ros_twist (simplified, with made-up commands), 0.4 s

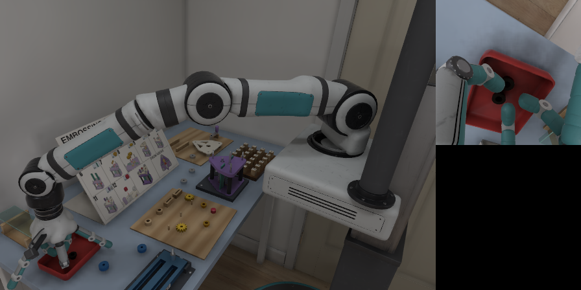R 563 520 34, 0 0 -100, 94 -34 0, 26, tips 0 -21 133, 112 -36 130, 12 17 133, -13 17 132, -112 -36 130. Base. Camera -65 792 686, 47 -75 -46, -83 -55 5

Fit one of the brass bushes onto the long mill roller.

twist: {linear: {x: -0.001, y: -0.001, z: 0.095}, angular: {x: 0.00, y: 0.00, z: 0.00}}
gripper: {position: 0.026}
thumb: {thumb_x: 0.000, thumb_y: 0.000, thumb_z: 0.000}
index: {index_x: 0.000, index_y: 0.000, index_z: 0.000}
middle: {middle_x: 0.000, middle_y: 0.000, middle_z: 0.000}
ring: {ring_x: 0.000, ring_y: 0.000, ring_z: 0.000}
little: {little_x: -0.002, little_y: 0.001, little_z: -0.002}
cmd_vel: {linear: {x: 0.000, y: 0.000}, angular: {z: 0.000}}
